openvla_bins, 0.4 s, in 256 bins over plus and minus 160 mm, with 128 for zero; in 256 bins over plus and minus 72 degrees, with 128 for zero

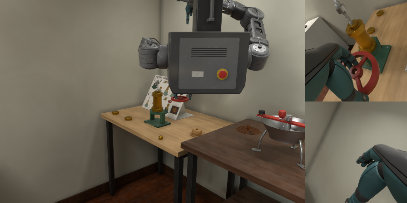R 230 -535 1558, 0 70 72, 20 -70 68, 96, tips 15 -12 123, 21 106 124, 4 106 125, -13 107 122. L 198 -24 1565, 1 97 24, 100 -1 -1, 67, tips 16 -7 125, 24 -88 126, 7 -89 125, -10 -43 56. Base. Camera 564, 0 -97 -25

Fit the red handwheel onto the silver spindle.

128 128 128 128 128 128 255 128 128 128 128 128 128 128 128 128 128 128 128 110 72 123 128 99 121 139 128 128 128 128 128 128 128 128 128 128 128 128 128 128 128
